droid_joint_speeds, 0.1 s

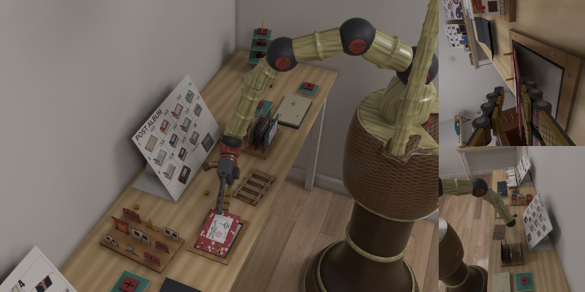R joints -32 64 34 64 86 70 115, 406 539 64, -45 82 -35, 8 -36 -93, 22. Torso joints 412. Base. Camera -338 1459 1447, 46 -57 -67, -79 -62 -1

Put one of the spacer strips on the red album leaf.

[-0.09, -0.33, 0.10, 0.29, 0.10, -0.61, -0.01, 0.83, 0.000, 0.000, 0.000, 0.00]
